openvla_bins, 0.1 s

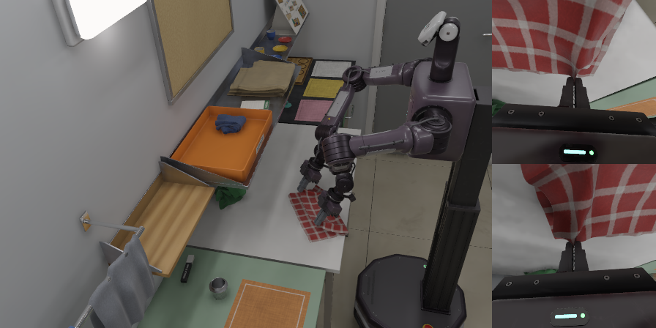R 243 110 1942, -42 79 45, 23 57 -79, 2. L 292 234 1771, -42 79 44, 23 56 -79, 2. Base. Camera 1324, -8 -80 -59

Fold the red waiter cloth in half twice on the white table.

123 134 131 128 129 127 1 123 134 130 128 128 127 2 128 128 128
